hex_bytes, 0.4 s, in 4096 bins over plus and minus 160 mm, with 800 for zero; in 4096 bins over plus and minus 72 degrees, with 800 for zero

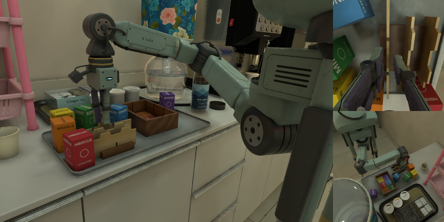R -173 234 598, 0 100 0, 68 0 -73, 16. Base. Camera 320, 2 33 95, 100 -5 0

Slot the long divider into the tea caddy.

7E67FC8FE800800800DEA800800800
